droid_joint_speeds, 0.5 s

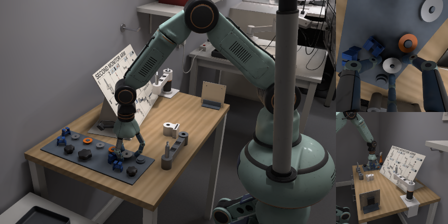R joints -27 34 102 -8 35 123, 422 232 803, 0 0 -100, 0 -100 0, 53, tips 0 -35 147, 30 17 147, -30 17 146. Torso joints 225. Base. Camera -130 1076 1529, 37 -80 -48, -90 -44 5

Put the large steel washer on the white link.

[0.00, 0.00, 0.00, 0.00, 0.00, 0.00, 0.73, 0.000, 0.017, -0.001, -0.012, -0.010, 0.000, 0.012, -0.006, -0.001, 0.000, 0.000, 0.000, 0.000]
